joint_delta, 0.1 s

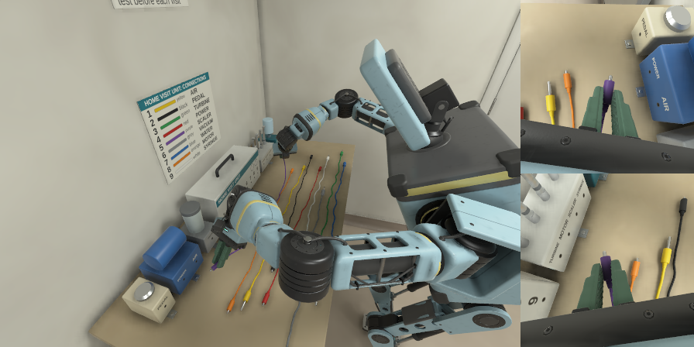R joints 135 31 -119 88 71 -91 -60, 621 -310 117, 28 -58 -76, -90 -44 1, 12. L joints 129 36 -110 86 66 -95 -60, 623 344 118, 25 58 -78, 93 -35 4, 12. Torso joints 404. Base. Camera 290 695 729, 35 -75 -56, -93 -37 -9

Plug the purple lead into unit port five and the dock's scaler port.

R525544499539476532434488 L509475524536496507485488 B500500500
